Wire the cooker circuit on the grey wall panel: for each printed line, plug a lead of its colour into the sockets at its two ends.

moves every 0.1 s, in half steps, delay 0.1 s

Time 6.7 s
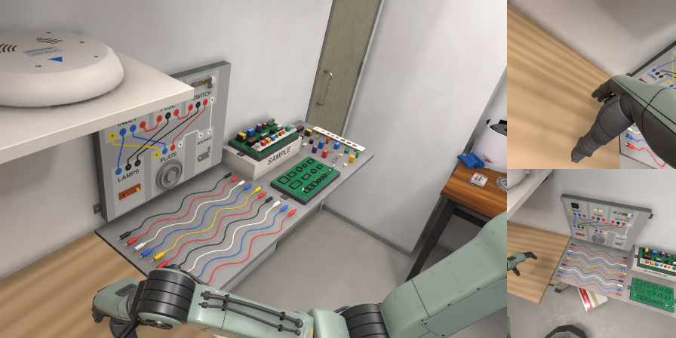C534 R462680359500600500429500570115t519487648i527625649m505626650r484626645e570644345

hold
Rm500498500
Ri497500500m500477498r500488501
Ri495500500m501448482r500451492
Ri493500499m502437455r502430465
Rm502456450r503442438
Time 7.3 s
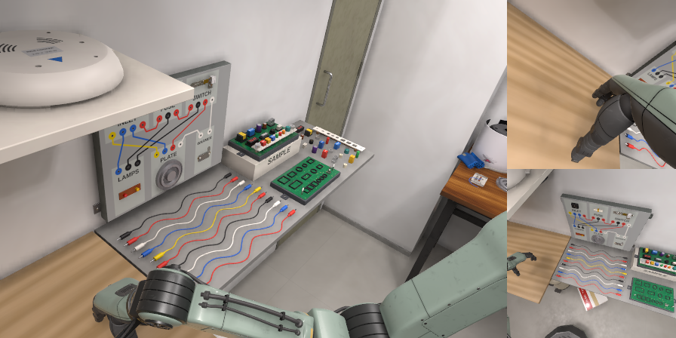C534 R462680359500600500429500570105t519487648i524625649m505597645r484605646e570644345

Rm502482466r503475446
Rr501496472
Rm500498492r500500492
Ri500501500m500499494r500500498
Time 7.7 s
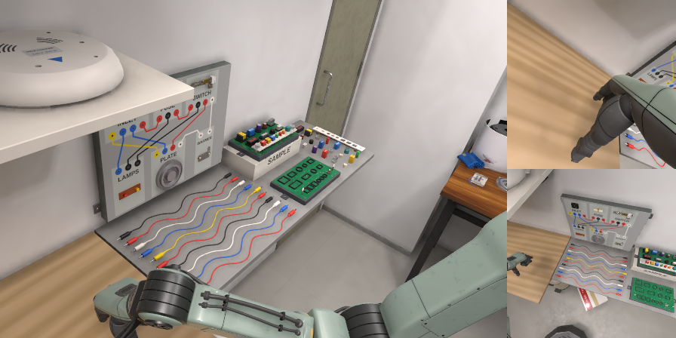C534 R462680359500600500429500570081t520487647i520621650m508553595r486549582e570644345

R518490503491494501500t500503501i500497500m500500496
R548474509480484502500t500507501i500493500
R567464513473476506500t500510501i500491500
R577460514472472510500t500511500i500491500
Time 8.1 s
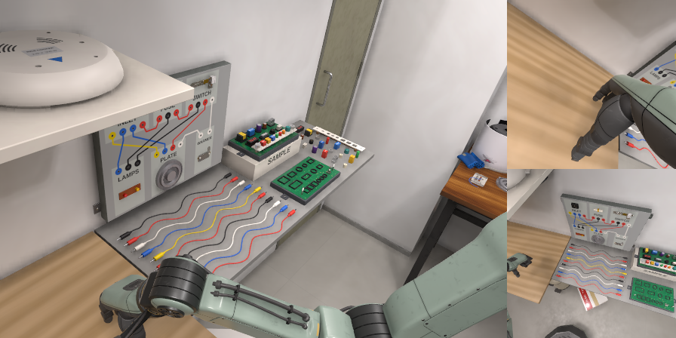C534 R466678360500600493425504566075t520490648i520617650m508552589r486549580e574647347

R582458513472470516500t500510500i500490500
R586456512474468523500t500510500i500490498
R591454512478466529500t500510500i500490492
R593452510485466535500t500510495i501490486
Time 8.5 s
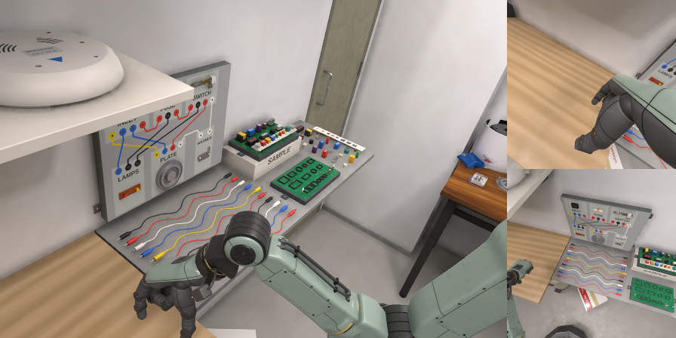C534 R484668362492596472411506546055t520504649i520603650m508553589r486549580e592654354

R591454510487468540500t501510488i502491484
R577462509491474537500t501509484i502491489
R559472506495480530500t501507486i501491495
R535484503498488518500t501508491i501491499
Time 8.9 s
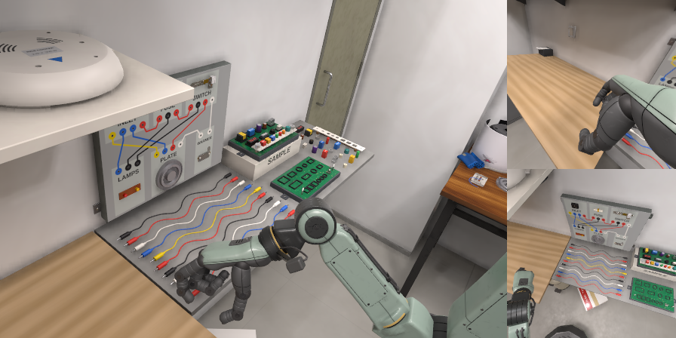C534 R502658364474588460405483524034t521518637i522589632m508553589r486549580e613659352

R516492501500494508500t501509496i501495500
R506496500t501510499i501495500
R502500501i500495500
Rt500506500i500496500
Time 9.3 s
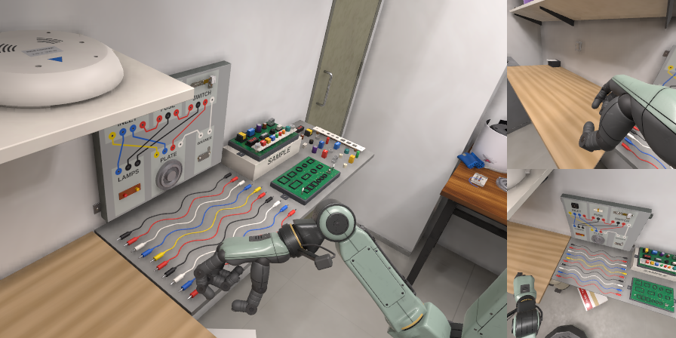C534 R507655365468585457405474519019t522529629i523581631m508553589r486549580e619660350

Rt500501500
Rt500501500
Rt500502500
Rt500501499i501497499
R502510501i500499500e503512499
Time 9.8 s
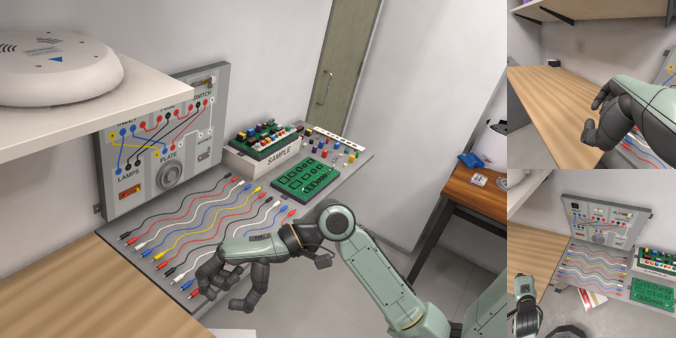C534 R507656365468585457405474519011t522534629i523577631m508553589r486549580e619659350

R502524501t500502499i500498499e503526499
R500532500t500501500i500501500e500534500
R498524499i500501500e500528500
hold
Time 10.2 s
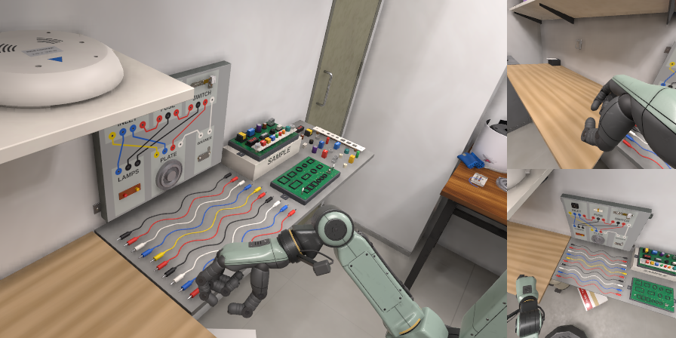C534 R507660365468585457405474519009t522536628i524575630m508553589r486549580e619664350

R500500500
hold
hold
B500500499
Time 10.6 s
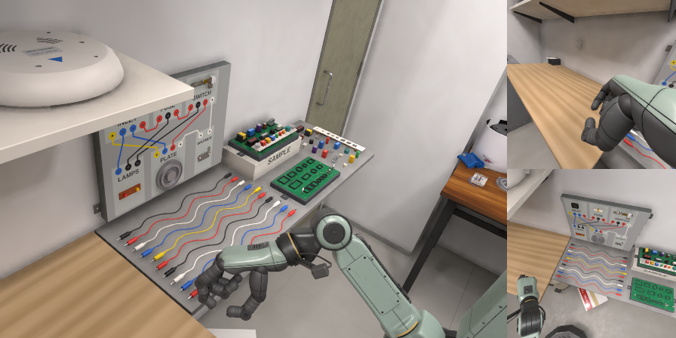C534 R507661365468585457405474519009t522536629i524576630m508553589r486549580e619665350

B500500494
B500500483
B500500472
R501500503 B500500462
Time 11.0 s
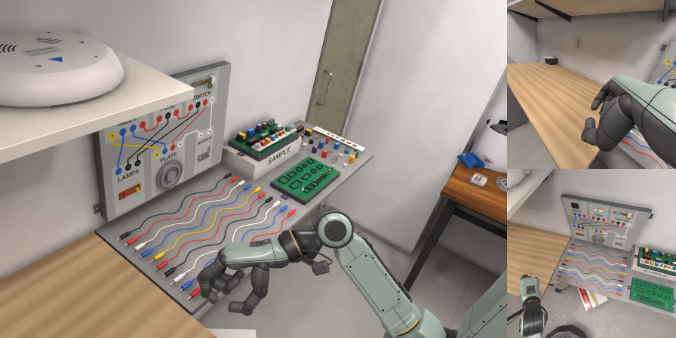C534 R508662369467585458406474522009t522536629i524576630m508553589r486549580e619665351

B500500454
R501500503 B500500448
B500500443
B500500440
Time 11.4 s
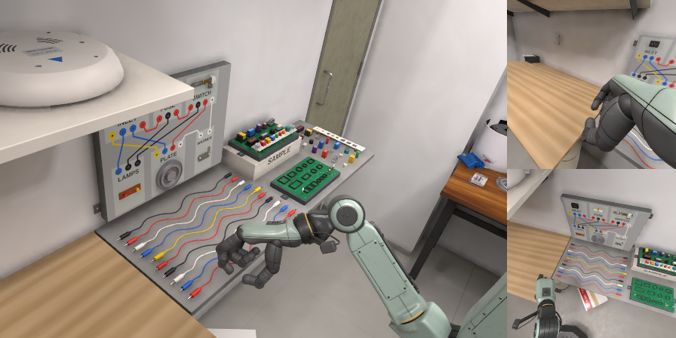C534 R515662388461585463410474536009t522536629i524576630m508553589r486549580e622665353

B500500439
B500500440
B500500444
B500500449
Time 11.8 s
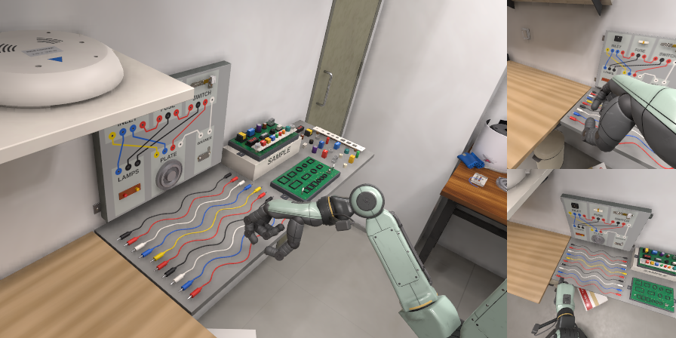C534 R528662411455585471418474552009t522536629i524576630m508553589r486549580e626665356

B500500456
B500500465
B500500474
R499500497 B500500485
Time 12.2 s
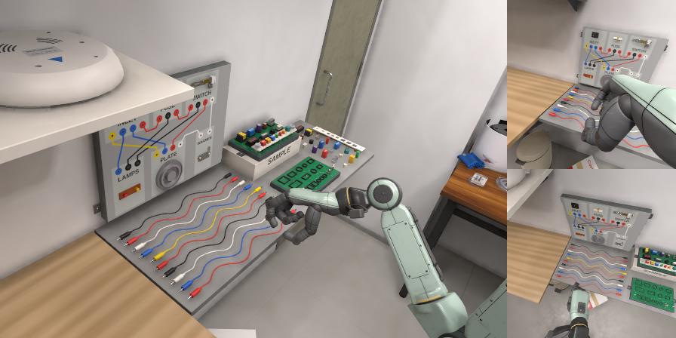C534 R539661424452585477426474562009t522536629i524576630m508553589r486549580e629665358

R497500497 B502500495
B510500500
B523500500
B536500500
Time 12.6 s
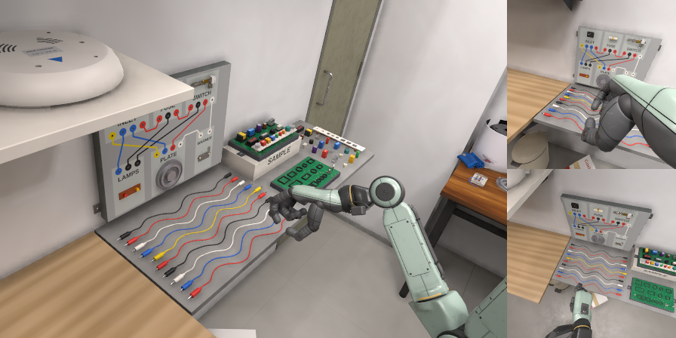C534 R539661427451585479427474563009t522536629i524576630m508553589r486549580e629665359

B544500500
B548500500
B546500500
B540500500
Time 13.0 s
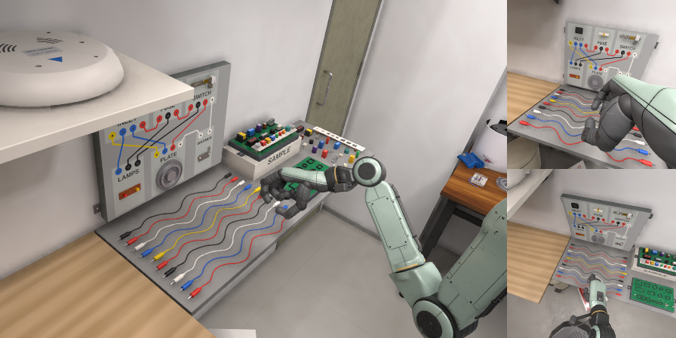C534 R533662448451585478427474563009t522536629i524576630m508553589r486549580e624665377

B530500500
B516500500
hold
hold
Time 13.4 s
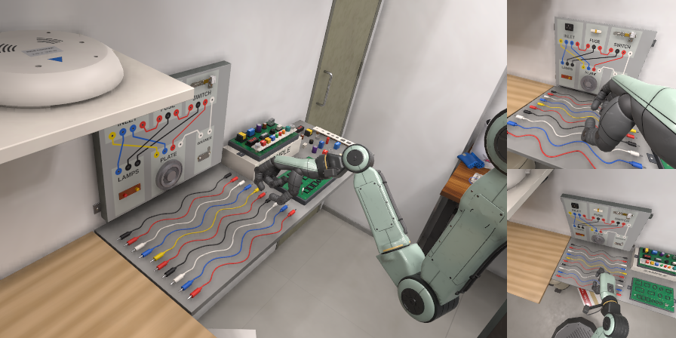C534 R530662459452585478427475563009t522536629i524576630m508553589r486549580e621665390

hold
hold
hold
hold
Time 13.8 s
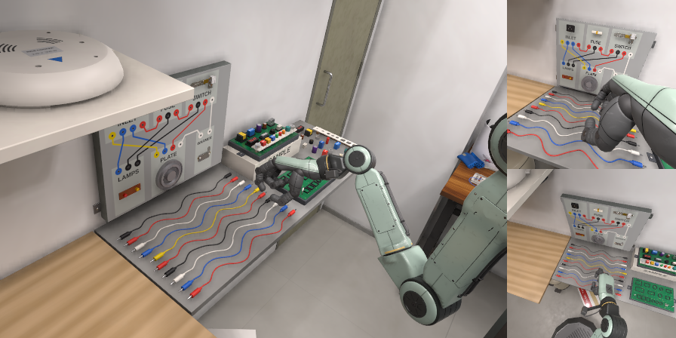C534 R531661457451585478427474563009t522536629i524576630m508553589r486549580e621665390

hold
hold
R478512470497500497500
R455528444494498494500
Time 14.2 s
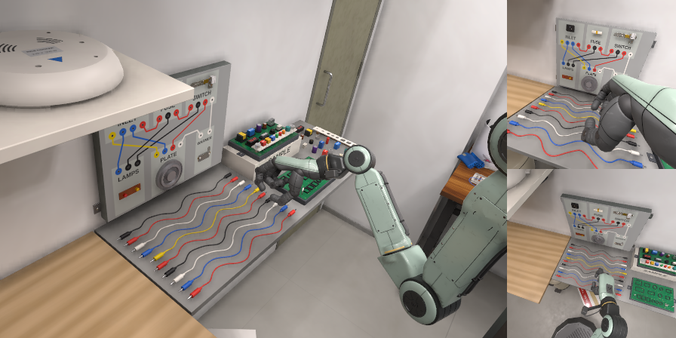C534 R530662457452585478427475563009t522536629i524576630m508553589r486549580e621665390

R440536424492496491500
R435538413491496489500
R432540409491498489500
R432540409490498491500
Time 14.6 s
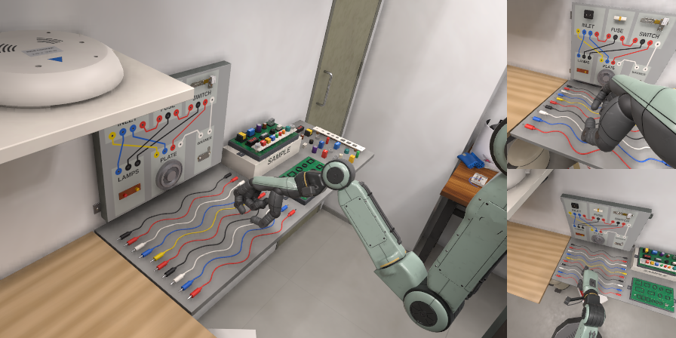C534 R517670438459587472424485563009t522536629i524576630m508553589r486549580e622666387

R432540409490496491500
R431542411490496491500
R435544414490498491500
R442546423492498493500
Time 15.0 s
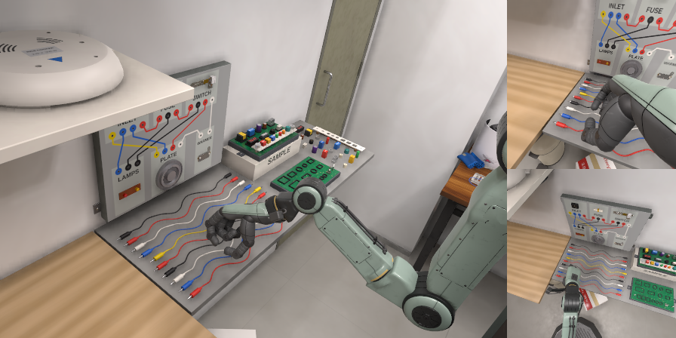C534 R503680418467588465421495562009t522536629i524576630m508553589r486549580e620666387

R463550453495498496500
R485550481
R499538497
R502522501
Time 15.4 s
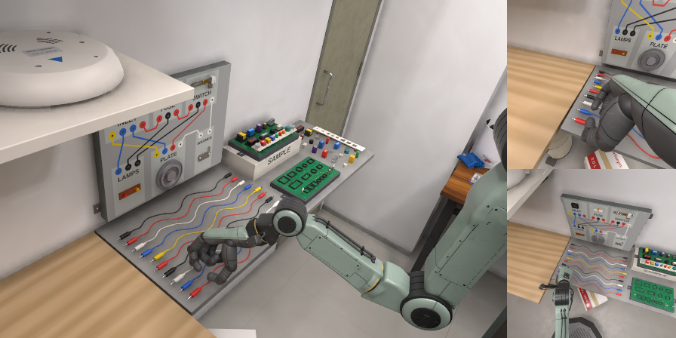C534 R497690409470588462421500561009t522536629i524576630m508553589r486549580e618665387

hold
hold
hold
hold
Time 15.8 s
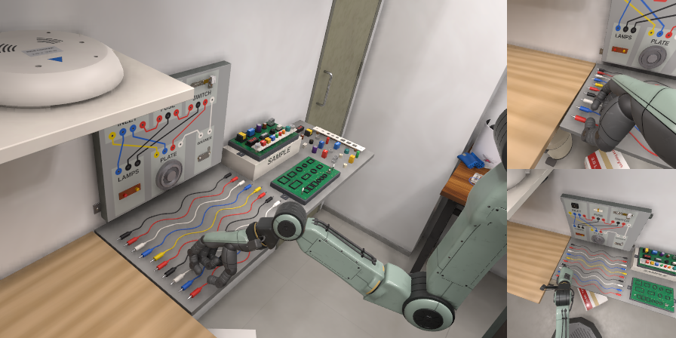C534 R497692409470588462421499561009t522536629i524576630m508553589r486549580e619666387

R493516489506500506500
R488530479510500514500
R490534478510500514500
R495530484509500511500
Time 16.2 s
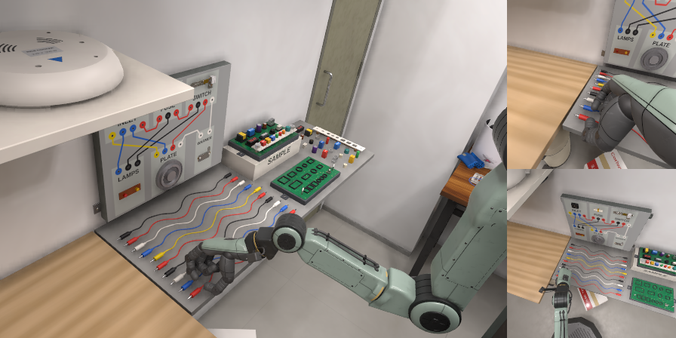C534 R495696406465587466421492561009t522536629i524576630m508553589r486549580e621666385

R504522487503500505500
R512514487497500497500
R514506490494500494500
R512504489492500491500
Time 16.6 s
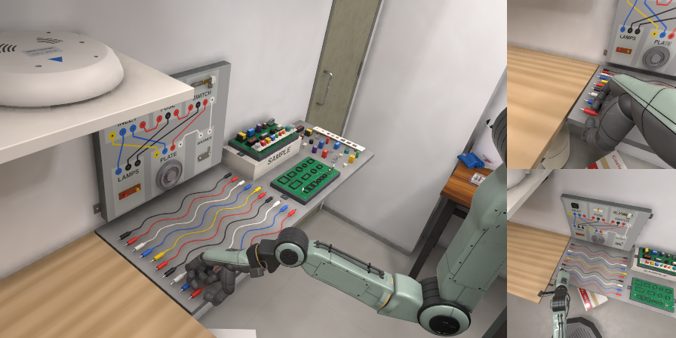C534 R496700403463587467421489561009t522536629i524576630m508553589r486549580e625666384

R511506491493500489500
R508508494493500489500
R506508495492500491500
R503508497494500492500i499501501
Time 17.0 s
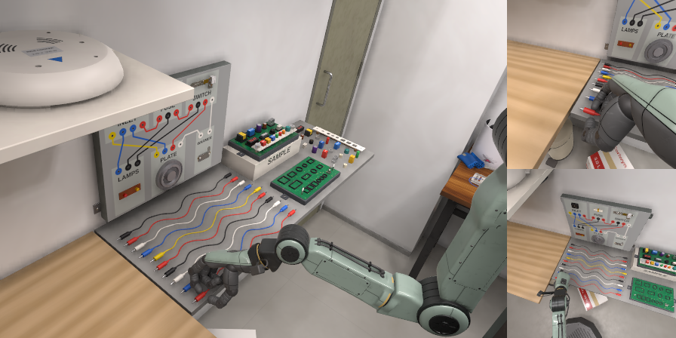C534 R499701401468587463421497561009t522536629i524576630m508553589r486549580e625666384

hold
hold
hold
hold
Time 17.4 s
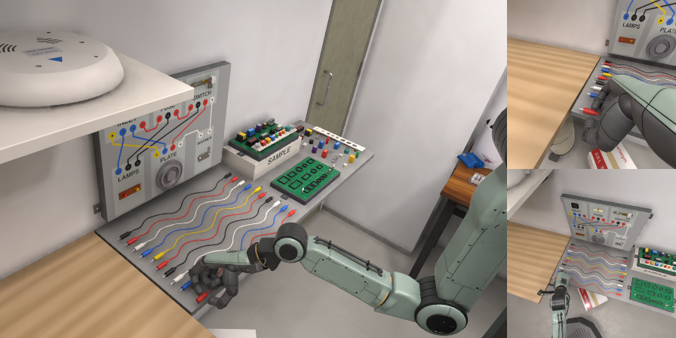C534 R499701401471588462421500561009t522536629i524576630m508553589r486549580e624666385

hold
hold
R497504501t500502500i500498501
R495504503t500505500i501496500
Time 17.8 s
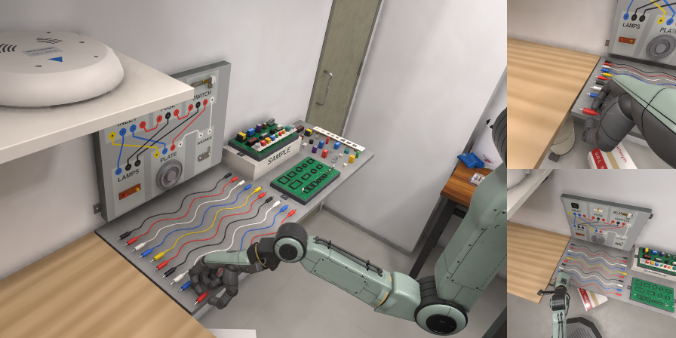C534 R499701401471588462421500561009t522536629i524576630m508553589r486549580e624666385

Ri501496500
R498502499i501496500
Ri500496501
Rt500502500i500496501
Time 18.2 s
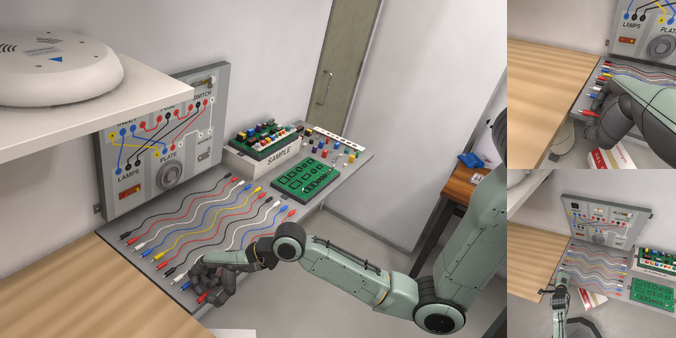C534 R498701401471588462421500561002t523541629i525571630m508553589r486549580e623666385

Rt500503500i500496501
Rt500499500i500499500
Rt500502498i500498498m500500499r500500499
Rt501505497i501496497m500500496r500500496
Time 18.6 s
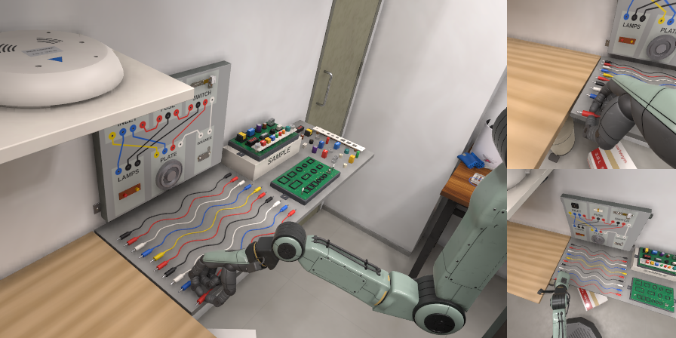C534 R498701401471588462421500561000t522541629i525568631m508553589r486549580e623666385

Rt501506497i501495497
Rt500504498i500496498m500500496r500500496
Rt500503499i500498500m500500496r500500497
R500498500t500502499i500499500m500500496r500500497
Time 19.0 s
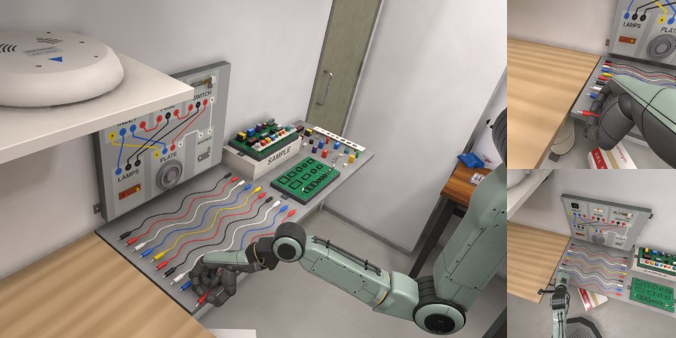C534 R498701401471588462421500561000t522542628i525567629m508553584r486549575e623666385

R501472503497500501500m500500496r500501497
R501440504496504505500t500502500
R504410514490512512500r500501498
R510392522481518519500
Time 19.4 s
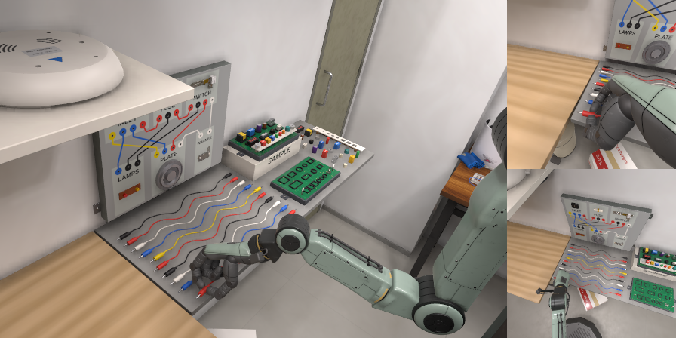C534 R498692402467586460423500563000t522542628i525568630m508553580r486550572e623666385

R512384527478522524500t501503499i501497499
R512380529476522524500t501504498m500501499r500501499
R510380528476520524500i501496498m500501498r500501498
R508380528478518524500t500505498m500501497r500501498
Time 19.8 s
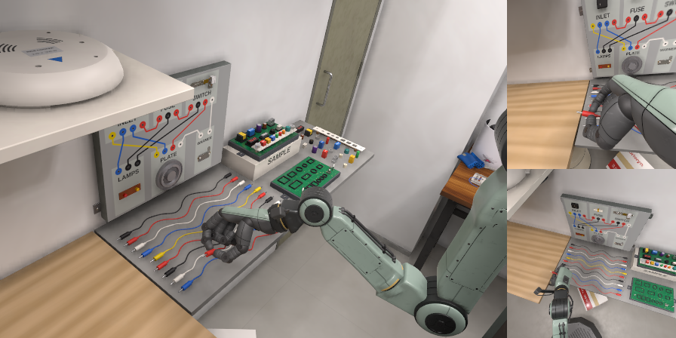C534 R500665408446571454434499575000t522542628i525568630m508553579r486551570e625666384

R508380528478516524500t501505498i501495498r500501498
R509380526478512524500i500495498m500500498
R511380524478504524500t501506498
R512382523478496523500i501494498
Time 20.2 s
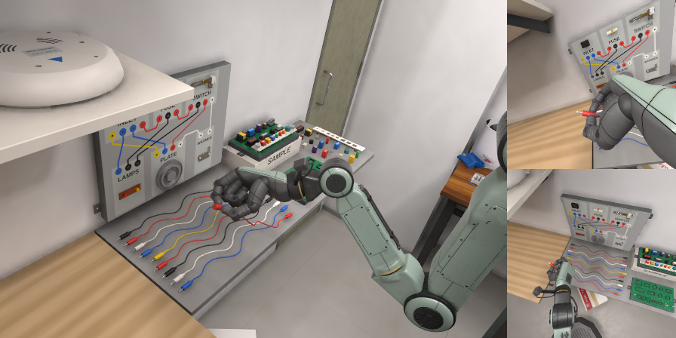C534 R501637414430551450443502582000t522543628i525567630m508554576r486552568e620666386

R512380523483488522500
R512380521485484520500
R512378521490482518500
R512378521495480515500
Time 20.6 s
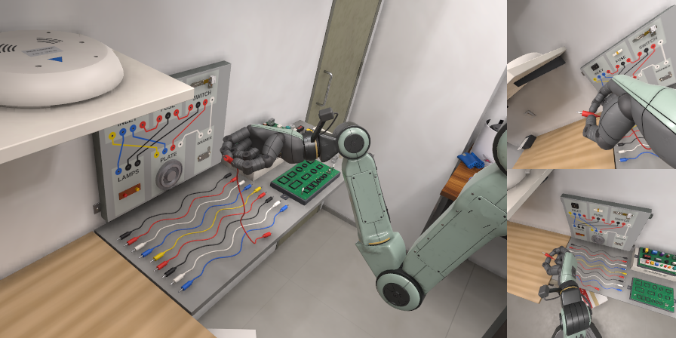C534 R504609418429532438435503576000t522543629i525567631m508554576r486552568e608664397

R510384520499480510500
R509390518501480509500
R518426529498488499500
R533480548488502486500
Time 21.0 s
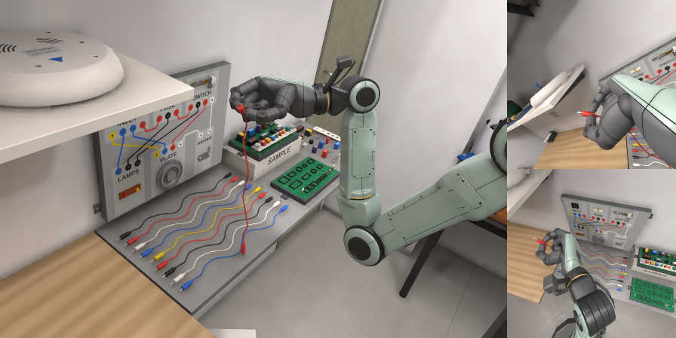C534 R507584422436526428425499566000t522543629i525567631m508554576r486552568e591654418

R541536557480514477500
R543580557475522471500
R540602554472528468500
R536608553472530468500
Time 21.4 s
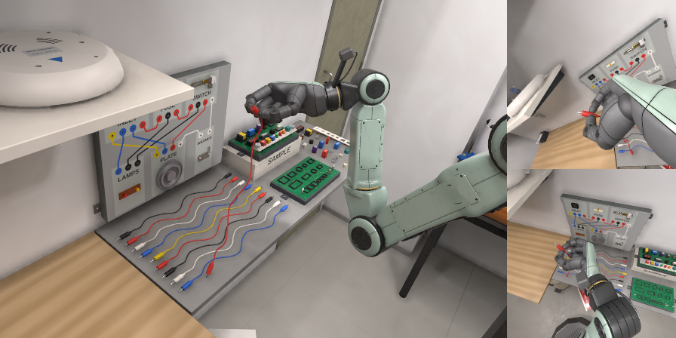C534 R515595435433528431436524573000t522543629i525567631m508554576r486552568e595653424

R516608555468530469500
R487604561461534471500
R459596563459538470500
R441588561459538470500
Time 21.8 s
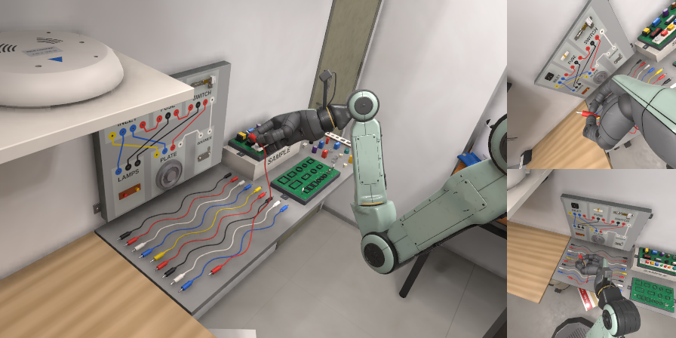C534 R516618449423527442463556574000t522543629i525567631m508554576r486552568e602658416

R431584560461540471500
R427582559465542470500
R427580559470544468500
R427578559475544467500
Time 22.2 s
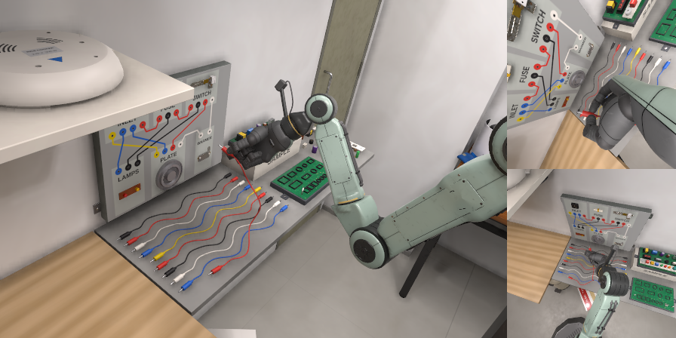C534 R500637462415531458500581559000t522543629i525567631m508554576r486552568e595656418

R428574557479542468500
R428568555484540470500
R431554554491532476500
R434532550497520484500
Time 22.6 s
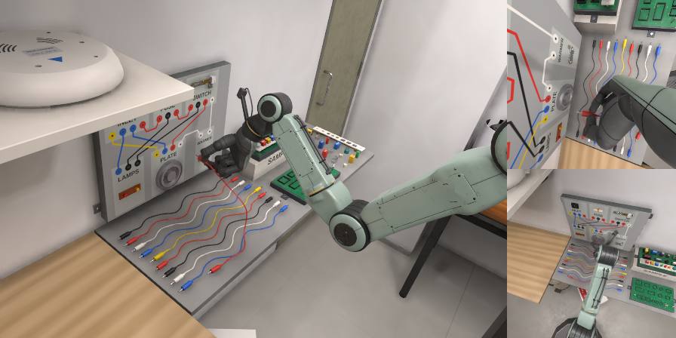C534 R484654476414546478535584541000t522543629i525567631m508554576r486552568e582649422

R439512548499510491500
R444502543
R456498532502502501500
R473496519
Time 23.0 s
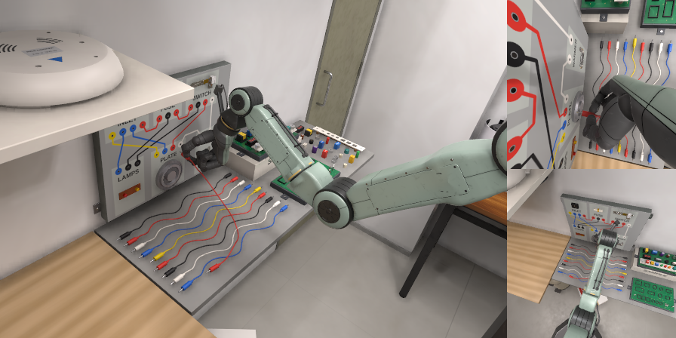C534 R472658486415550482542583537000t522543629i525567631m508554576r486552568e570638429

R485496508
Rt501505497i500496497
Rt502503498i500497498
Rt501503499i500498499m500500502r500499501
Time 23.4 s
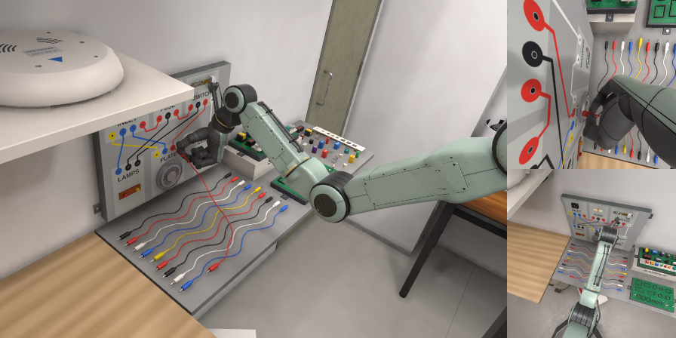C534 R469658488415550483542583537000t523543629i525567631m508554576r486552568e568636431

Rm500499503r500499502
Rm500499503r500499503
R500498500m500500503
R497496501
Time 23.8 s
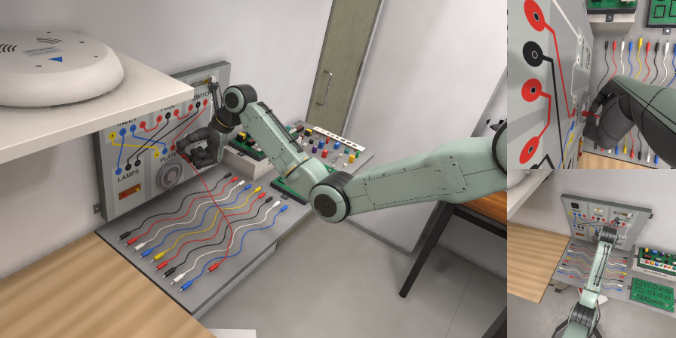C534 R469658488415550483542583538000t523542629i525567631m508553579r486551570e568636431

R494496500
R491498501
R494498505
R498496508
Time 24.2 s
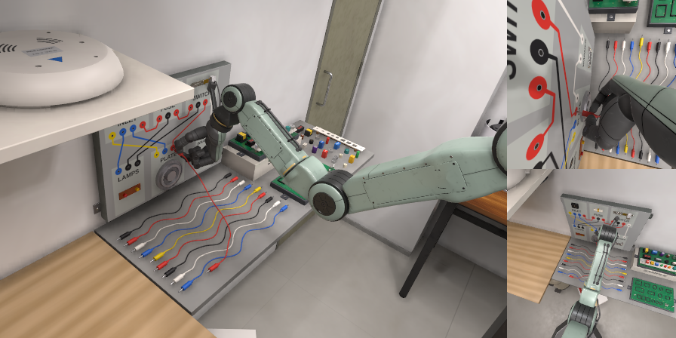C534 R467657488415550483542583538000t523542629i525568631m508553580r486550571e567635431

R500496508
R500496506
hold
hold
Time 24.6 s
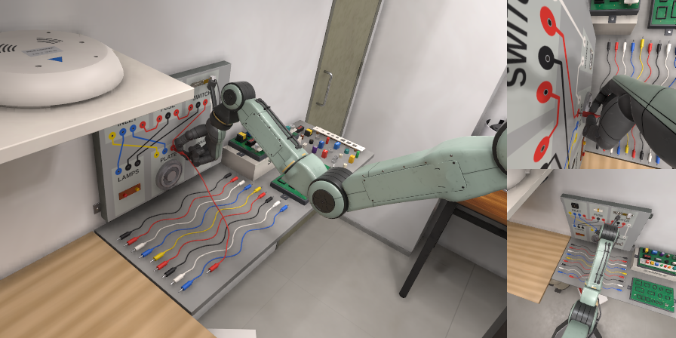C534 R467656489415550483542583537000t523542629i525568631m508553580r486550571e566634432

hold
Rt500505498i501495498m500500499
R497500501t500506497i501494497m500500498r500500499
R497500503m500500497r500501498
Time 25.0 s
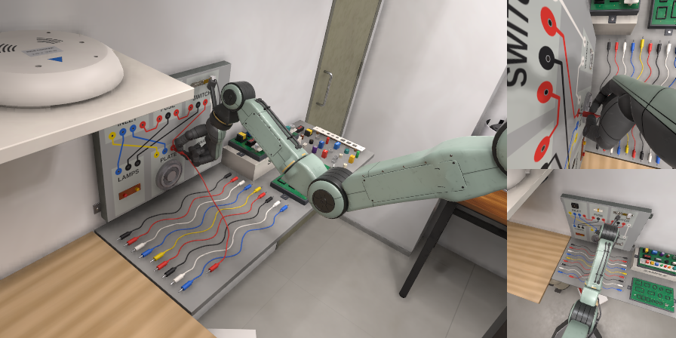C534 R467657489415550483542583538000t522543629i525567631m508553580r486550571e566634432

Rt501505498m500500497r500501497
R497500503t501506497
Rt501507497i501493496
R495500503t501508497i501492496m500501499
